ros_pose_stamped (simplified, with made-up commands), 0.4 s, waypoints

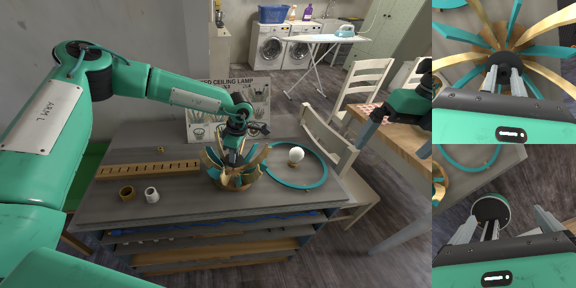R 499 -280 338, 0 0 -100, 0 -100 0, 110. L 595 65 122, -1 -1 -100, -98 20 1, 25. Base. Head 14 42. Camera 137 19 603, 72 18 -67, 24 -97 0
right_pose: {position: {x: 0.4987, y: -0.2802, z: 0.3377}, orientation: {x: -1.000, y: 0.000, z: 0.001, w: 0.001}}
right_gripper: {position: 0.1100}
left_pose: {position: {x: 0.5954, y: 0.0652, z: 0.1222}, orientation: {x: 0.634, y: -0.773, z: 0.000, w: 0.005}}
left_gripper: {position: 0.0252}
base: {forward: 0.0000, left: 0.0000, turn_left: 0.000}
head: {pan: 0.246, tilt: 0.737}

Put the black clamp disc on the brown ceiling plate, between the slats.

right_pose: {position: {x: 0.4985, y: -0.2800, z: 0.3378}, orientation: {x: -1.000, y: 0.000, z: 0.001, w: 0.001}}
left_pose: {position: {x: 0.5954, y: 0.0650, z: 0.1179}, orientation: {x: 0.634, y: -0.773, z: 0.000, w: 0.005}}
left_gripper: {position: 0.0004}
